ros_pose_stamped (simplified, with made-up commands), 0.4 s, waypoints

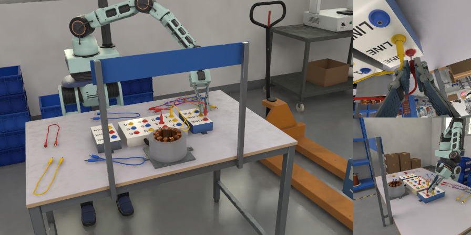R 577 443 893, 65 -14 -75, 21 98 0, 11. Base. Camera 1983 -203 1546, -86 31 -41, 35 94 -3
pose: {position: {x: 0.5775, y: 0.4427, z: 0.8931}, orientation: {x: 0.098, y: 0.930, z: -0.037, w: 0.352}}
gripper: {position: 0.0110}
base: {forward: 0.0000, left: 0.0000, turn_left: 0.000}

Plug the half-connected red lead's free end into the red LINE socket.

pose: {position: {x: 0.5762, y: 0.4434, z: 0.8946}, orientation: {x: 0.096, y: 0.932, z: -0.041, w: 0.346}}
gripper: {position: 0.0001}
base: {forward: -0.0005, left: -0.0002, turn_left: 0.000}
